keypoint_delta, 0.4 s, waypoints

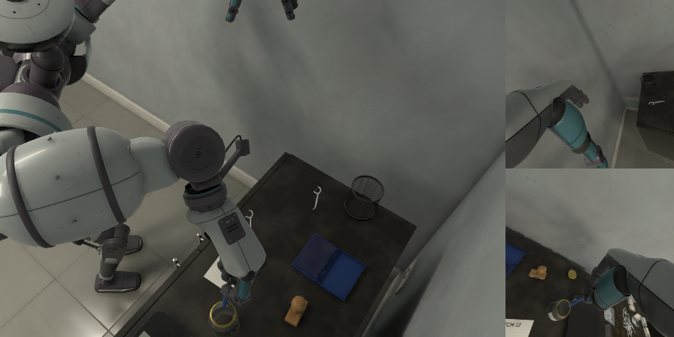R -33 652 251, -16 98 -12, 61 0 -80, 0, tips 22 48 153, 30 61 154, 6 68 154. L 23 512 843, 0 100 0, -99 0 -13, 119, tips 21 14 152, 30 -130 154, 6 -130 154. Camera 904, 1 80 60, 100 -1 0

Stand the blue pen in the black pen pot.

R594499601512502489528501493t500502499i500500500m500499499 L500500500
